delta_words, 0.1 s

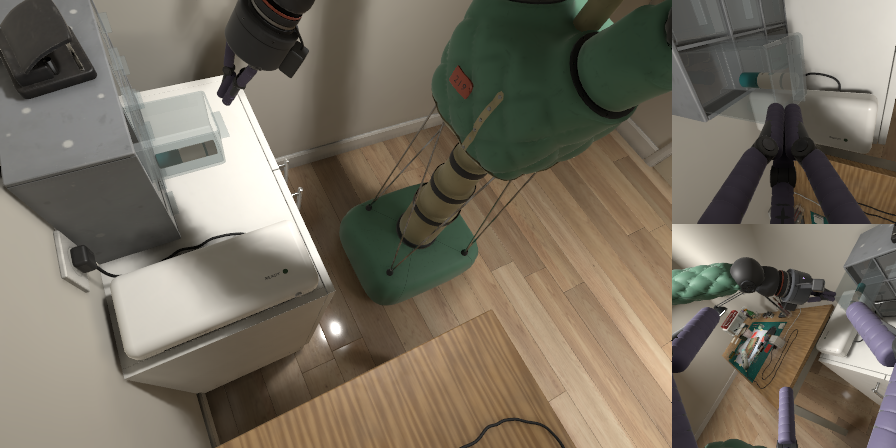R 22 251 745, -30 7 -95, -92 23 31, 102. L -101 444 429, -45 89 -10, 64 40 66, 2. Camera 767, 13 89 44, 99 -14 0

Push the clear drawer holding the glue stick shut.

R left 2 down 1 tipaway 0 L right 11 down 38 away 2 cw 2 close 1
